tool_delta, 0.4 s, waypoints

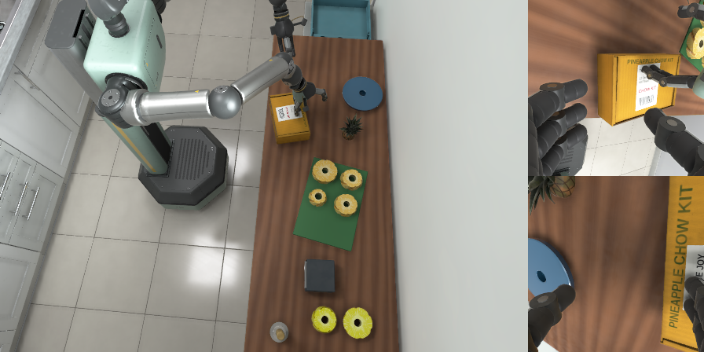R 194 1218 797, 46 89 7, -88 46 -13, 98, tips 0 -46 145, 23 82 142, 0 69 147, -23 70 147. L 92 1133 967, 22 82 -53, 7 -56 -83, 51, tips 0 34 145, 23 -33 147, 0 -34 147, -23 -34 147. Base. Camera 1333, -1 93 36, 100 1 0

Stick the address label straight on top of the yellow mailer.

R501503480504499500506t500493501i500501500m500502499r500502500 L501500501500500500499t500500501i500499500m500500500r500500500 B500500500
